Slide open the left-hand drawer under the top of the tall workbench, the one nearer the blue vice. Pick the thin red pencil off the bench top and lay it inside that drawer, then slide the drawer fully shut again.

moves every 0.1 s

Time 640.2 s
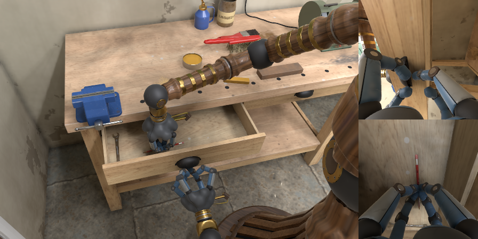C549 R483735422505600502452504412002t500490678i510500679m500512678r489500678e573653466 L510741402473479594557575533005t500491665i534500632m500466632r466500632e555682267

hold
Lt500499499
R500501500e497497501 Lt500498497
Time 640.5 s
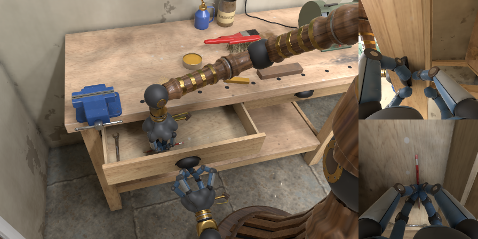C549 R483735422505600502452504412002t500490678i510500679m500512678r489500678e573653466 L510741402473479594557575533005t500491665i534500632m500466632r466500632e555682267

R500503500 Lt500499498
R501505500 Lt500501501
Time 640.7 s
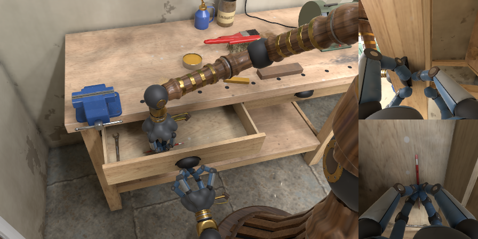C549 R483736422504600502452504412002t500490678i510500679m500512678r489500678e572652466 L510741402473479594557575533003t500489662i534500632m500466632r466500632e555681267

R502505499
R501504500 Lt500501502
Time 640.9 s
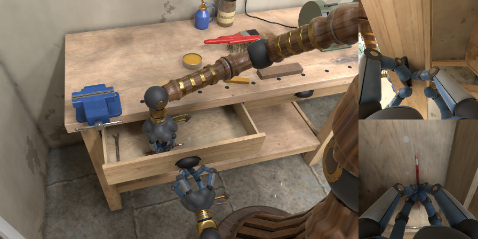C549 R483737422504600502452504412001t500490678i510500679m500511678r489500678e573653466 L510741402473479594557575533004t500490664i534500632m500466632r466500632e555681267

R501505500i484500491 Lt500501501
R501499500
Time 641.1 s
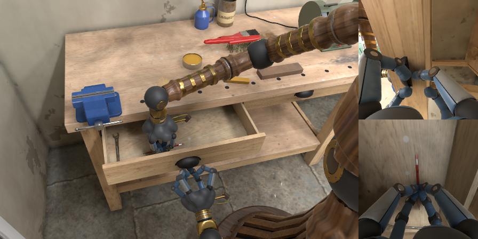C549 R483737422504600502452503412001t500490678i510500679m500511678r489500678e573653466 L510741402473479594557575533005t500491665i534500632m500466632r466500632e555681267

hold
hold
